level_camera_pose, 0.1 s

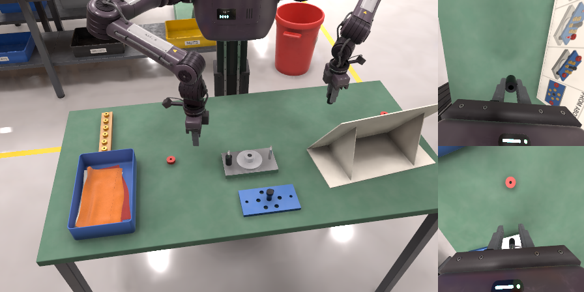R -89 874 892, 0 100 0, 7 0 100, 32. L 415 876 1112, 1 100 0, 21 0 -98, 22. Base. Camera 1872, -1 72 70, 100 1 0
R478719473500600500507500600032 L604719528501600500521500402022 B500500500

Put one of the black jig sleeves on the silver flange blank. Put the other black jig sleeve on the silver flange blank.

R467719475500600500516500599032 L594718524500600500520500402000
